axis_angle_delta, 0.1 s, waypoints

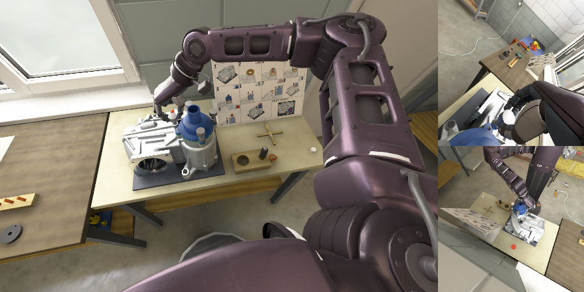R 482 -21 985, -1 0 -100, 14 99 0, 19, tips 13 24 104, 20 55 105, 5 56 104, -9 36 47, -18 35 42. Base. Head -20 57. Camera 118 -27 1349, 52 -19 -84, -34 -94 0

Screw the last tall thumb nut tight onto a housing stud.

position: 0.0 0.0 -0.3; rotation: 0.11 -0.99 -0.06 0.2; gripper: 0.5; thumb: 0.0 1.0 -0.2; index: -0.1 -0.5 -0.1; middle: 0.1 -0.5 -0.2; ring: 0.0 0.0 0.0; little: 0.0 -0.1 0.1
base: 0.0 0.0 0.0
head: 0.3 0.0
